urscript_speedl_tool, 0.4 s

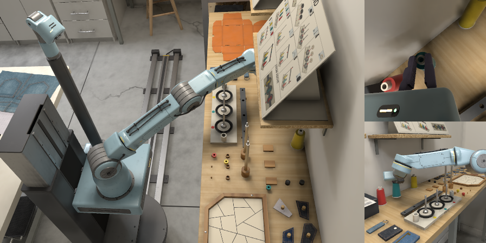R 323 1060 995, 67 59 -45, -56 1 -83, 17. Base. Camera 1169, -8 77 64, 100 10 0

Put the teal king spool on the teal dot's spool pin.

speedl(in_tool([-0.010, 0.042, -0.076, 0.03, 0.06, 0.00]), a=5)
rq_move(254)
set_base([0.000, 0.000, 0.000])
